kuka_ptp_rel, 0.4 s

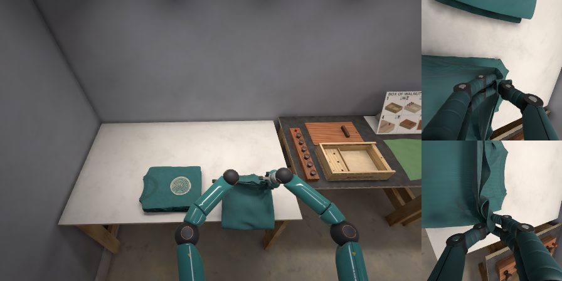R joints 118 40 -80 57 -96 73 -137, 734 -102 163, 41 3 -91, 91 1 41, 0, tips 0 -7 145, 12 6 147, -12 4 147. L joints 117 43 -79 60 -98 75 45, 727 124 156, 40 0 -92, 92 1 40, 0, tips 0 13 144, 12 0 146, -12 0 146. Torso joints 403. Base. Camera 137 210 1201, 65 0 -76, 0 -100 -1

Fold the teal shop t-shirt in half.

R: PTP_REL {A1 -3.54, A2 -3.36, A3 -1.14, A4 -5.27, A5 -3.50, A6 -7.25, A7 -1.05}
L: PTP_REL {A1 -3.35, A2 -3.63, A3 -1.21, A4 -5.55, A5 -3.67, A6 -6.84, A7 -1.09}
